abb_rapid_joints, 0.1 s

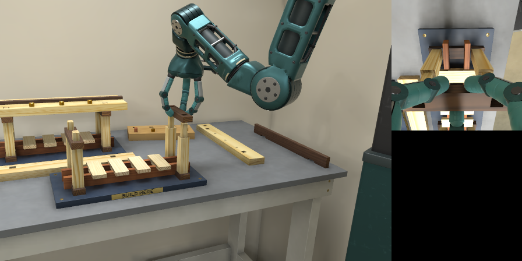R joints -10 8 118 -32 -102 -129, 440 15 187, 3 7 -100, -60 80 4, 29, tips 0 -19 151, 17 10 151, -26 15 153. Torso joints 812. Base. Camera -241 720 425, 64 -72 -28, -74 -67 5
MoveAbsJ [-10.0,8.3,117.8,-32.3,-101.9,-129.4], vmax, fine, tool0;
g_MoveTo 28.9;
Set_thumb [0.0,-19.0,151.4];
Set_index [16.6,9.6,150.7];
Set_middle [-26.0,15.0,153.5];
Set_torso [812.2];
Set_base [0.0,0.0,0.0];

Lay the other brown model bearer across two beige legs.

MoveAbsJ [-10.0,8.1,117.5,-32.1,-101.8,-129.1], vmax, fine, tool0;
g_MoveTo 14.1;
Set_thumb [0.0,-13.7,149.2];
Set_index [10.3,6.0,147.9];
Set_middle [-10.6,6.1,147.2];
Set_base [0.2,0.0,0.0];
